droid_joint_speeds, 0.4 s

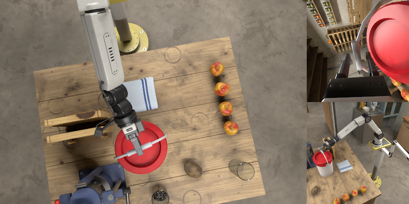R joints 1 35 88 -48 -16 132, 791 28 316, 91 19 -36, -35 -7 -93, 38. Camera 729 85 1043, -10 2 -99, 18 98 0

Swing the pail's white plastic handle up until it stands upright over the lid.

[0.05, -0.35, 0.43, 0.06, -0.08, -0.09, 0.45]
